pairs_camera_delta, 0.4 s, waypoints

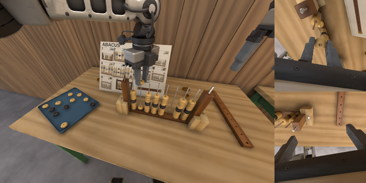R 337 -70 255, 0 76 66, 100 1 -2, 110. L 16 -43 359, -1 76 65, 76 -42 50, 25. Base. Head 1 41. Camera 400, 0 -76 -66

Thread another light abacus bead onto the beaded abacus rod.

R: position x=+0 y=+0 z=+0 | L: position x=+0 y=+21 z=+19 rotation rx=+0.0 ry=+0.0 rz=-0.1 grip=-10 | base forward=+0 left=+0 turn_left=+0.0
